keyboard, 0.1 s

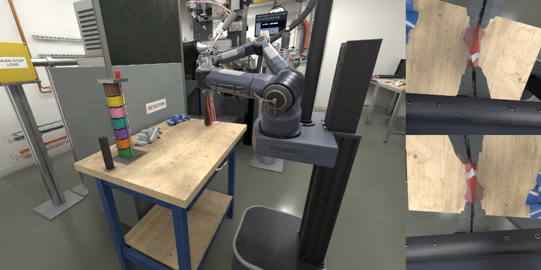R 51 221 1294, -10 96 -27, -95 -1 31, 3. L 25 220 1215, 6 98 19, 95 0 -30, 3. Base. Camera 1247, -1 37 93, 100 3 0

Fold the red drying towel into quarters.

R> d6 f7 w3 e2 j1 x1 L> d3 f7 w5 e2 j1 x2
